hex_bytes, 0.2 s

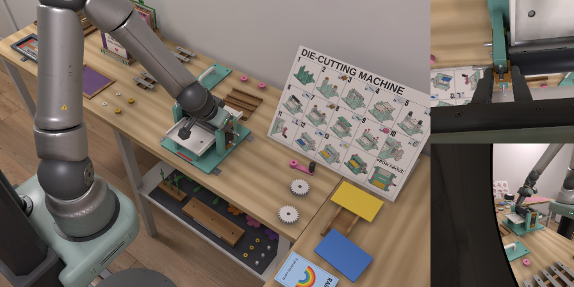R -20 850 840, 31 86 39, -78 0 63, 25. Camera 981, -4 74 67, 100 5 0

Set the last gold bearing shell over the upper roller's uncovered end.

81180081D800800800DDF
